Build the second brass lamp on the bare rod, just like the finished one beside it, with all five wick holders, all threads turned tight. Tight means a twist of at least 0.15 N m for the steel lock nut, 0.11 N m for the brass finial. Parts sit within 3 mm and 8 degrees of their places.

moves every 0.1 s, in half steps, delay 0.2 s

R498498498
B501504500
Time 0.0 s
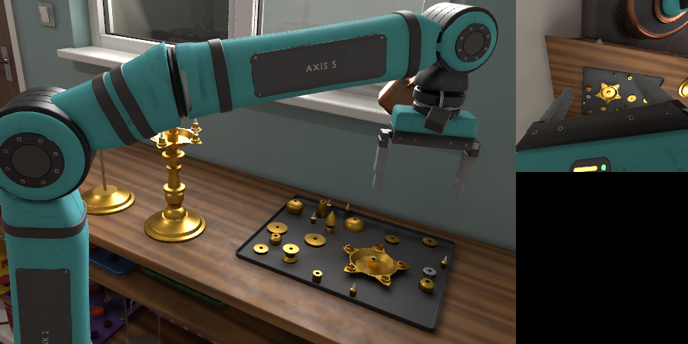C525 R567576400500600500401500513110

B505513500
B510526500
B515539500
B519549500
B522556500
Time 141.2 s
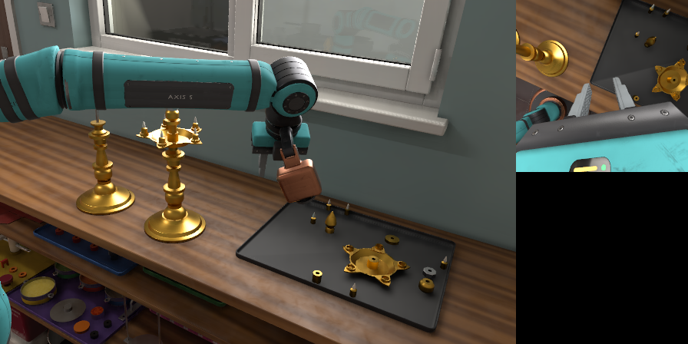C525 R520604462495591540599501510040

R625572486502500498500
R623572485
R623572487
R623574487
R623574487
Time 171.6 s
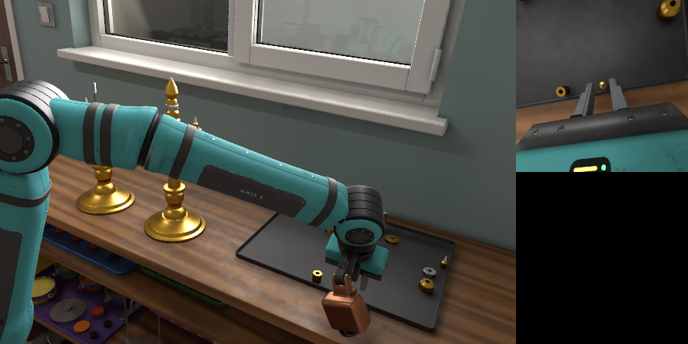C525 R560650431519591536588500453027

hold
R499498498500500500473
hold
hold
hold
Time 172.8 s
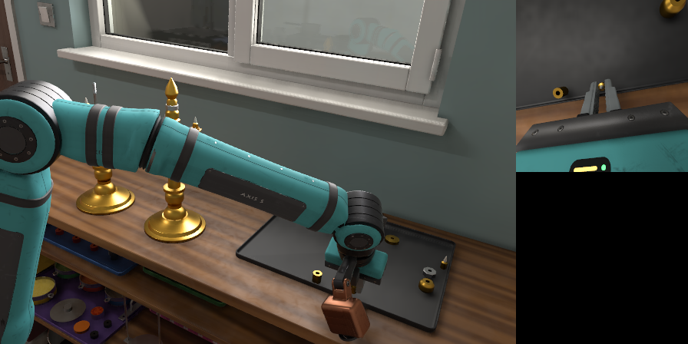C525 R560646432518591536589500454013

R432404568500474500500
R419410582500468500500
R413414588500464500500
R409418591500462500500
R407420592501462502500
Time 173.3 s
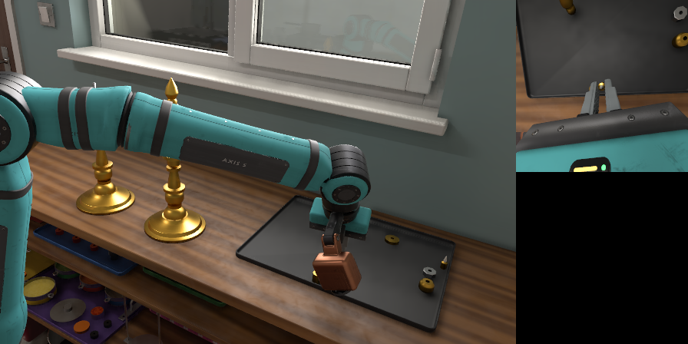C525 R547629445513592538595499470013

R405422592501462502500
R406424591503464501500
R406424593503464501500
R405422593502464499500
R407422593502462499500
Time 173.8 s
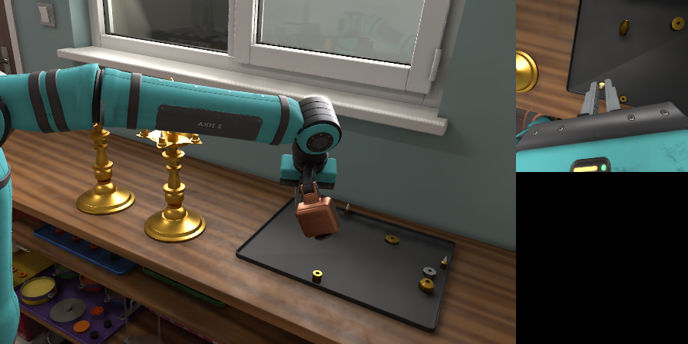C525 R527613466501592540600499498013

R407422593500462500500
R405422594502462502500
R407424594500462502500
R404426593502462502500
R402426589502462502500
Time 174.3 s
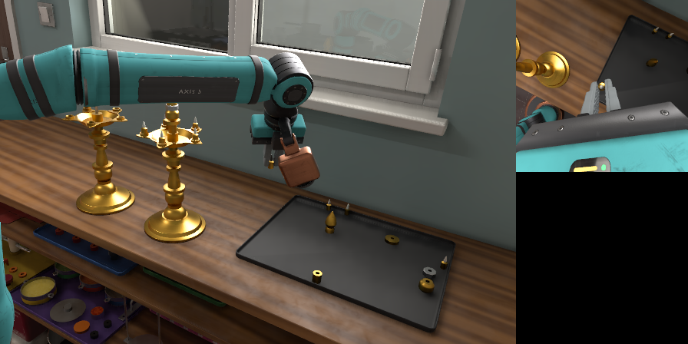C525 R510599483492592539598499521013

R398428590502462502500
R397430589502462500500
R396434588502464500500
R393436587502464500500
R389438586501462502500
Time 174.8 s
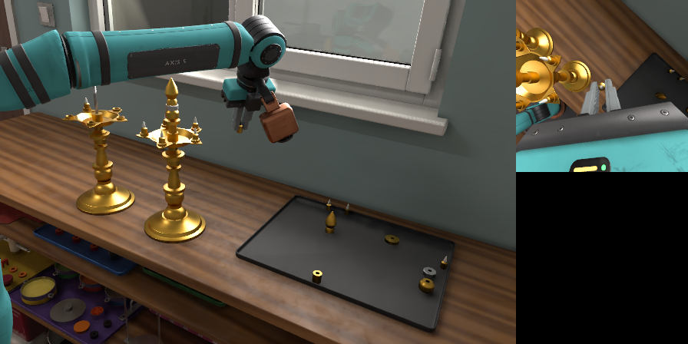C525 R490585502482592536589499546013

R386444585501462503500
R381452580501462503500
R374460574502464501500
R367472566502464501500
R362482561502466501500
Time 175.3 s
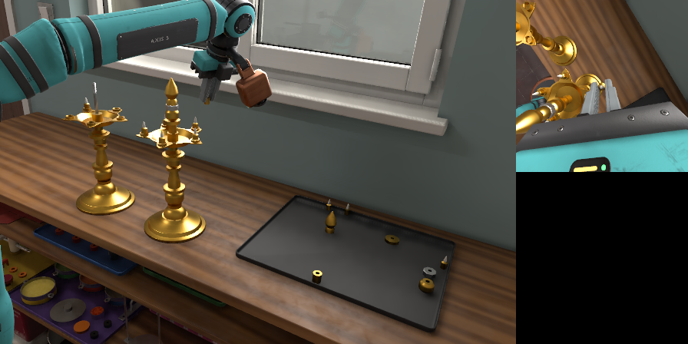C525 R465574520472592529572500569013

R359496551502468501500
R357508544502470501500
R356518536502470501500
R355526533500472500500
R355532528500472500500
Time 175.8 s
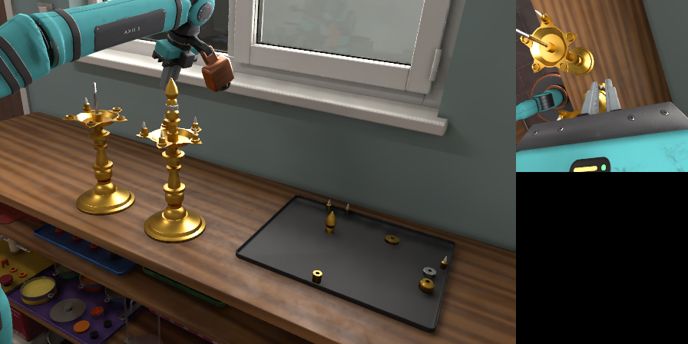C525 R439574529467592523557499582013

R358538526500474500500
R374540522500476503500
R396540516500482503500
R435542510501488502500
R466540505
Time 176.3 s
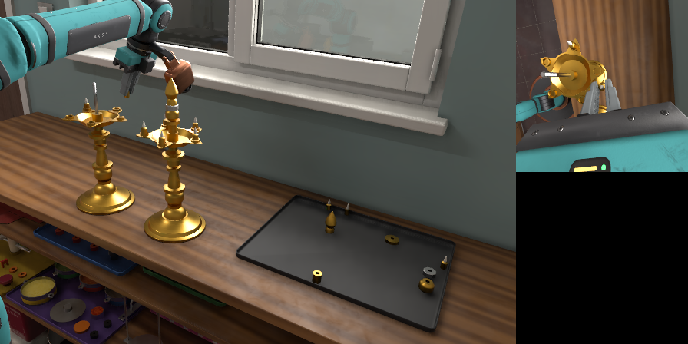C525 R413581535463592517541500591013

R488528501
hold
hold
hold
hold
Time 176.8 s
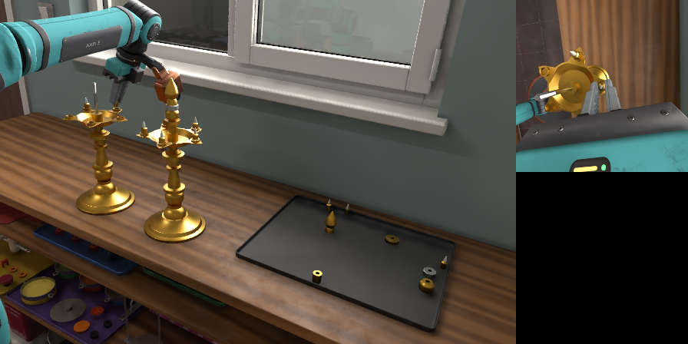C525 R408587535463591516539499592013

R499502498
R498506497
R498508497
R498510497
R499510498
R499510498
hold
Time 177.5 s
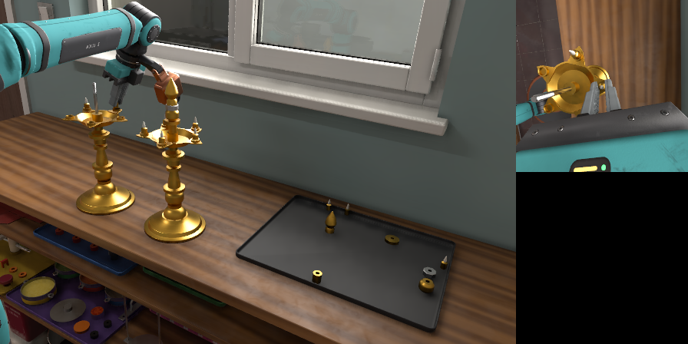C525 R408589535463591516539500592013

hold
hold
R499498498500500500514
hold
hold
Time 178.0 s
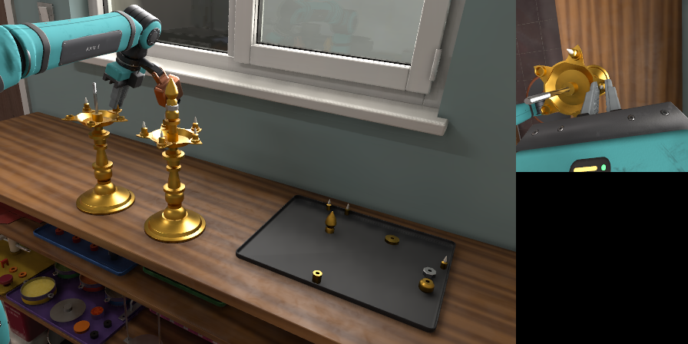C525 R408590535463591516539500592025

hold
R500494497
R500480497
R502460496
R514444495500504500500
R533438494500510500500
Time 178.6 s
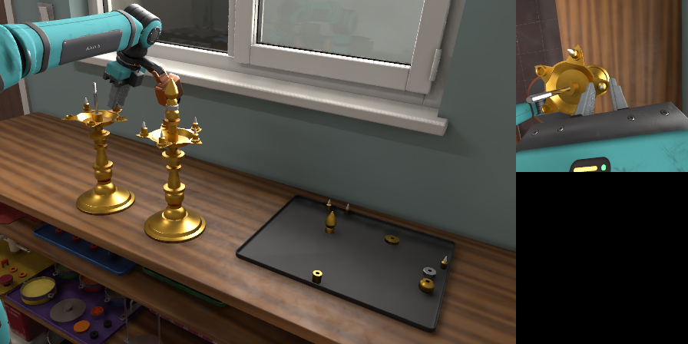C525 R409587535463591516539500592027

R572450491500522500500
R607468487500532500500
R632488484500538500500
R642502481500542500500
R643514479500542500500
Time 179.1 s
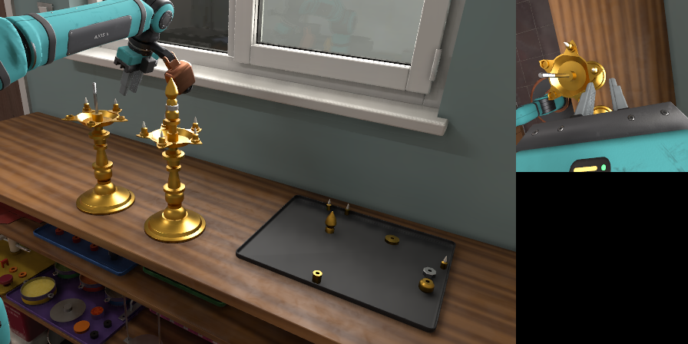C525 R423579534465591522552500585027

R644524478499544499500
R643532477500546500500
R642538477500546500500
R640546477500548500500
R637552474501548498500
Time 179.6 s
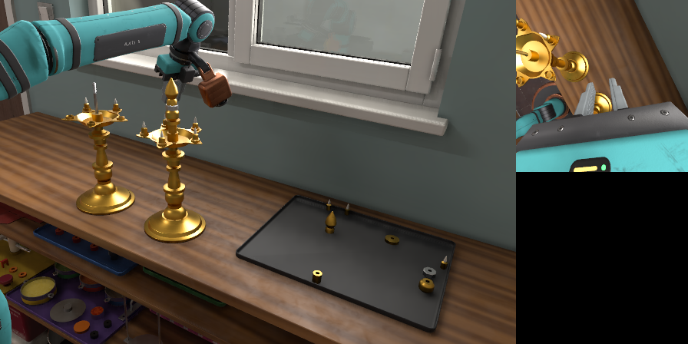C525 R453584530473591531576500565027

R633560473501548498500
R631564470501548498500
R626568469502548499500
R623574467502548498500
R619580464502548498500
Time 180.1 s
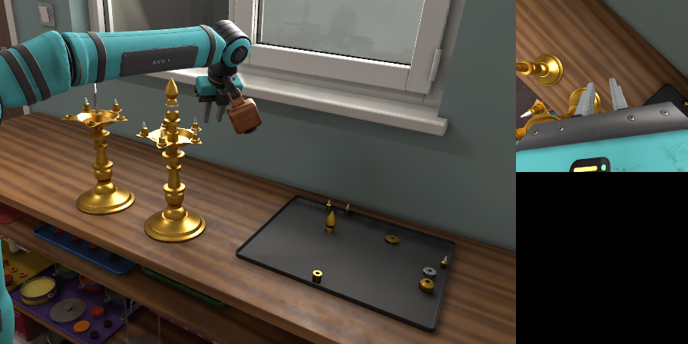C525 R480596525484591539593501537027

R618584464502548500500
R617586466502548500500
R617584469502548498500
R622580476500548498500
R625574485500546498500
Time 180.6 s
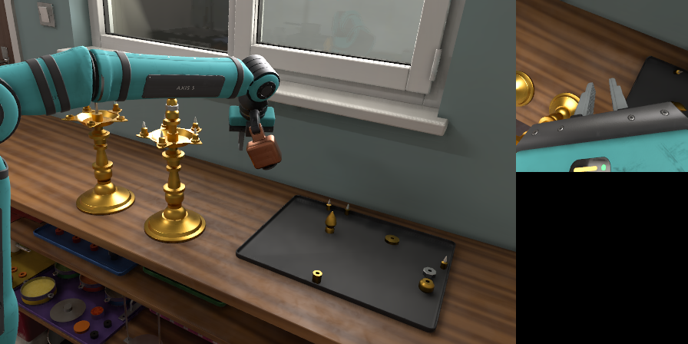C525 R505613518497590543600501505027

R630568494500546498500
R635562502497544499500
R637554510497544499500
R639548519497542499500
R639546525497542499500
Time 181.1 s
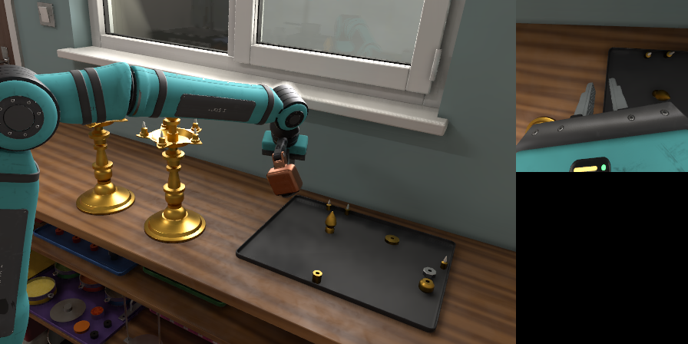C525 R532627517511590541596501473027

R633546526497540499500
R616548524497534500500
R593550519497528500500
R557550511
R527544505
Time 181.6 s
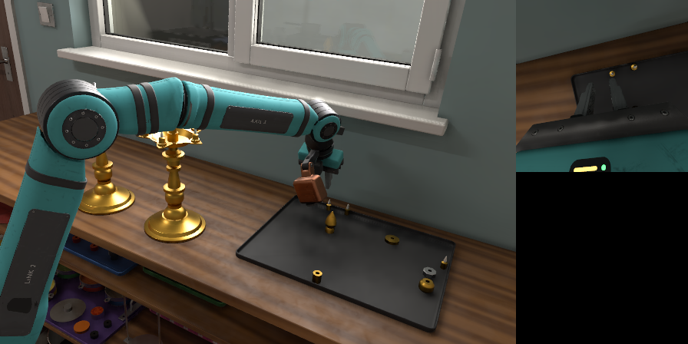C525 R558637522520591535586500449027

R506530500
hold
hold
hold
hold
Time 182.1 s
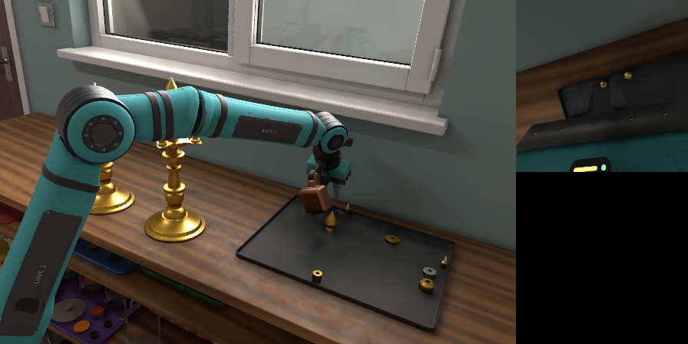C525 R561643523522592534584500446027

R499514499
R500532500
R500548500
R500548500
R497534497
R497516497
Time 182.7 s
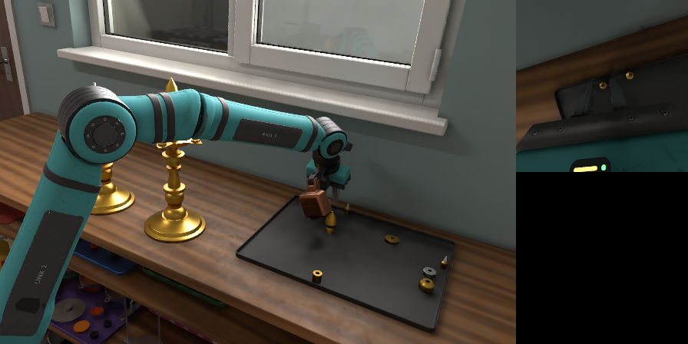C525 R561649523522592534584500446027

hold
R499496499500502500473
hold
hold
hold
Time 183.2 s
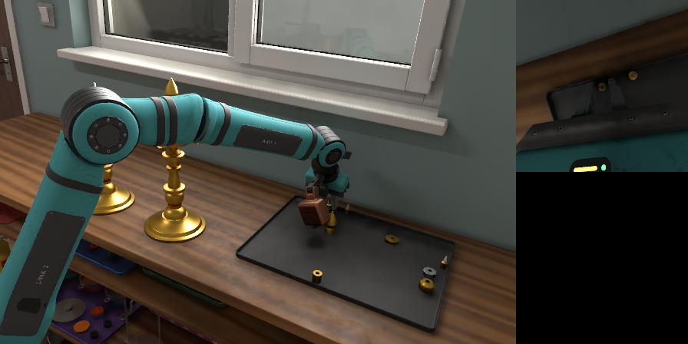C525 R561653523522592534584500446013

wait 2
R497478497
R494458497
R482430493501498499500
R465414490501494499500
R436404482500492500500
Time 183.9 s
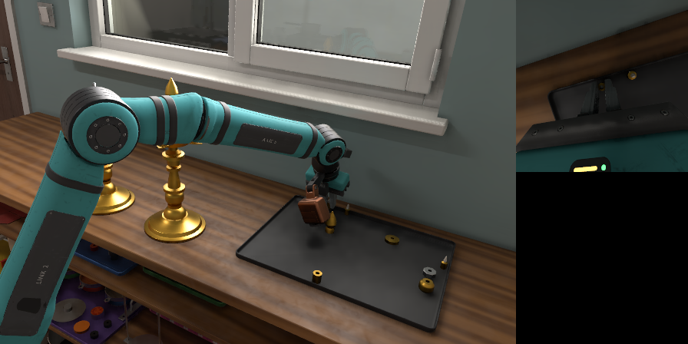C525 R561648523522592534584500446013

R411402476500490500500
R392406468500488500500
R382410465500486500500
R378414465500484500500
R379414468501484502500
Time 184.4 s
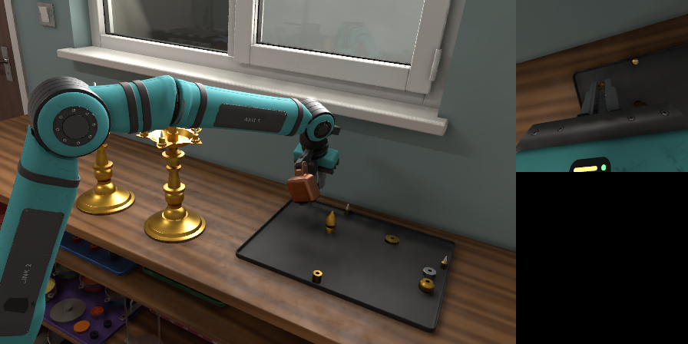C525 R546631519521591535587499451013

R379412471501484502500
R379410474500484503500
R382406478498484501500
R384402484498484501500
R387398491500484500500
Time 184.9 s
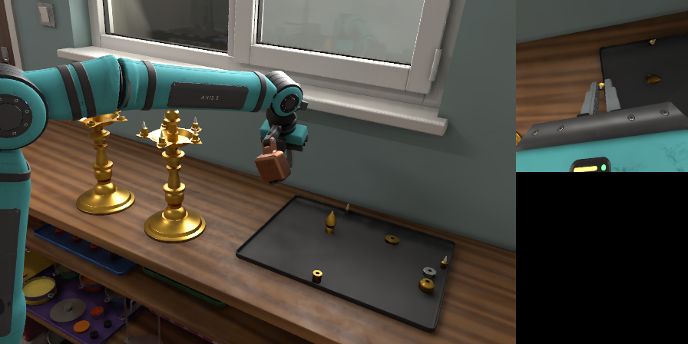C525 R520612512516591537592500462013

R388396498500482500500
R392394502501482502500
R394392506501480502500
R395390509501480502500
R389392509500480500500
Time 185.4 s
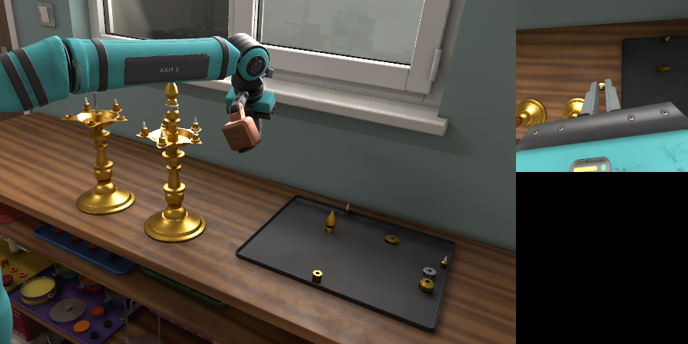C525 R500593512512592539596499471013

R385398508500482500500
R378408503502482499500
R372420496503480501500
R364434490501480502500
R359448483501480502500
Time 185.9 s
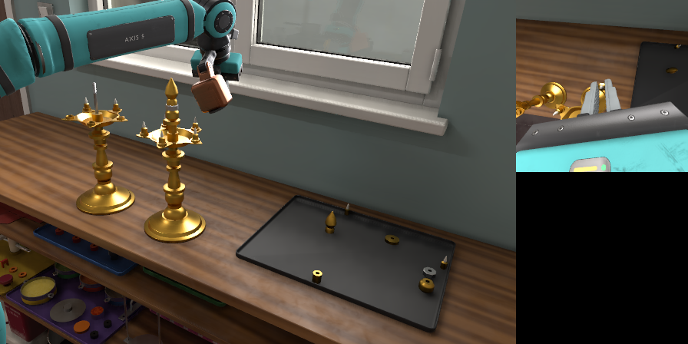C525 R474572513507591540599499486013

R356464480500482500500
R352480477500482500500
R350492478501484502500
R349504484501484502500
R349514488500484502500
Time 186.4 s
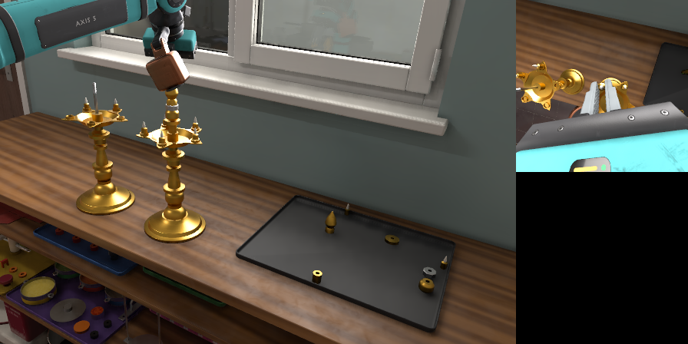C525 R448565510502591540600499497013

R352524497500482502500
R354532504500482502500
R356540512500482502500
R359546518500484500500
R361552521500484500500
